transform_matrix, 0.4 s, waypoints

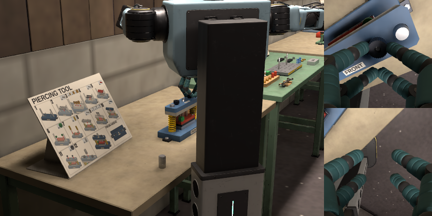R 362 -241 298, 0 0 -100, -1 -100 0, 34, tips 19 -25 131, 19 25 131, -19 25 131, -19 -25 131. L 422 -57 157, -1 0 -100, 22 -98 0, 19, tips 19 17 130, 19 -18 130, -19 -6 126, -19 6 126. Base. Camera -1292 521 665, 92 -24 -30, -25 -97 -1
right matrix: 1.000 -0.007 -0.001 0.362 -0.007 -1.000 -0.001 -0.241 -0.001 0.001 -1.000 0.298; gripper: 0.034; thumb: 0.019 -0.025 0.131; index: 0.019 0.025 0.131; middle: -0.019 0.025 0.131; ring: -0.019 -0.025 0.131
left matrix: 0.976 0.217 -0.005 0.422 0.217 -0.976 0.003 -0.057 -0.004 -0.004 -1.000 0.157; gripper: 0.019; thumb: 0.019 0.017 0.130; index: 0.019 -0.018 0.130; middle: -0.019 -0.006 0.126; ring: -0.019 0.006 0.126
base: 0.000 0.000 0.000

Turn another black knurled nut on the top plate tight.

right matrix: 1.000 -0.007 -0.002 0.363 -0.007 -1.000 -0.003 -0.241 -0.002 0.003 -1.000 0.298; thumb: 0.018 -0.026 0.131; index: 0.019 0.024 0.131
left matrix: 0.662 -0.750 0.000 0.429 -0.750 -0.662 0.007 -0.040 -0.005 -0.005 -1.000 0.156; gripper: 0.004; thumb: 0.019 0.005 0.126; index: 0.019 0.000 0.123; middle: -0.019 0.000 0.124; ring: -0.019 0.000 0.124
